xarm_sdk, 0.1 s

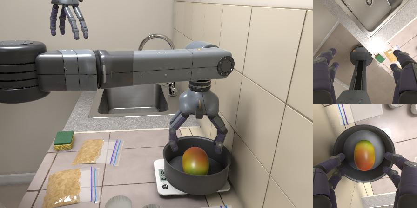R 494 -750 129, 1 -1 -100, -55 84 -1, 107, tips 22 -63 176, 22 63 176, -22 63 176, -22 -63 176. L 529 -79 398, 0 0 -100, 0 -100 0, 151, tips 22 88 176, 22 -88 176, -22 -88 176, -22 88 176. Camera -82 -1066 536, 71 58 -39, 63 -77 0
right.set_servo_cartesian([493.9, -749.6, 129.4, -179.4, 0.1, -146.9])
right.set_gripper_position(601)
right.move_thumb(22.2, -63.2, 176.2)
right.move_index(22.1, 62.9, 176.0)
right.move_middle(-22.1, 62.8, 175.8)
right.move_ring(-22.1, -62.9, 176.3)
left.set_servo_cartesian([529.2, -78.6, 397.7, -180.0, 0.0, 0.0])
left.set_gripper_position(850)
left.move_thumb(22.1, 87.6, 175.9)
left.move_index(22.1, -87.6, 175.9)
left.move_middle(-22.1, -87.6, 175.9)
left.move_ring(-22.1, 87.7, 175.9)

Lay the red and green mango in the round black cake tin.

right.set_servo_cartesian([478.7, -731.3, 175.0, -179.9, 0.1, -146.9])
right.set_gripper_position(670)
right.move_thumb(22.2, -69.3, 176.0)
right.move_index(22.1, 69.5, 175.8)
right.move_middle(-22.1, 69.4, 175.7)
right.move_ring(-22.1, -69.5, 176.2)
left.set_servo_cartesian([528.9, -78.3, 398.0, -180.0, 0.0, 0.0])
